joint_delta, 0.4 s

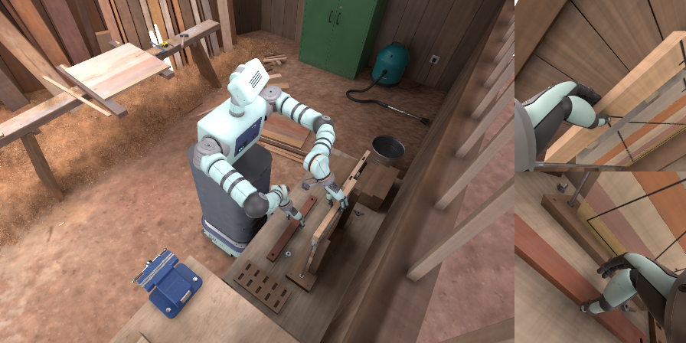R joints 95 35 -117 114 53 -79 149, 448 -71 59, 0 0 -100, 100 1 0, 58, tips 12 4 105, 18 74 106, 4 75 105. L joints 101 17 -60 72 81 -110 108, 598 -85 358, 10 -1 -99, -99 -4 -10, 17, tips 12 -32 104, 18 -62 105, 3 -63 105. Torso joints 215. Base. Camera 710 -736 1286, -38 51 -77, 80 60 0

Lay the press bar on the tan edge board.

R500500500500500500500501t500501500i500500500m500500500 L492502497505490507500485t500486495i500507499m500507498 B500500500
